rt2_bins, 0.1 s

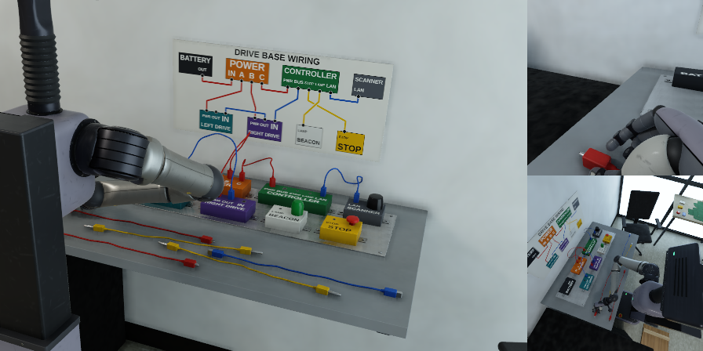R 341 183 19, -1 74 -67, 100 6 6, 13, tips 13 22 104, 13 57 105, 6 37 63, -8 34 56. Base. Camera -854 -758 735, 88 28 -38, 33 -94 5

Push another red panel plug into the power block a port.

0 128 128 128 128 128 128 214 128 128 128 128 128 128 128 128 128 128 128 128 128 128 128
